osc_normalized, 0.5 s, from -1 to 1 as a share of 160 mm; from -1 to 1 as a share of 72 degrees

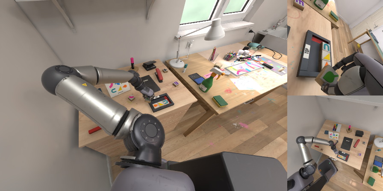R 74 -461 892, 1 0 -100, -99 15 -1, 22, tips 13 15 104, 13 62 106, 6 38 53, -8 36 47. Base. Head -83 52. Camera 60 -77 1409, 7 -61 -79, -99 -12 0

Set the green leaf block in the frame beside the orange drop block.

[-0.209, -0.154, -0.177, -0.004, -0.005, 0.413, 0.83, 0.000, 0.000, 0.000, 0.000, 0.000, 0.000, 0.000, 0.000, 0.000, 0.000, 0.000, 0.000, 0.000, 0.000, 0.000, 0.000, 0.000]
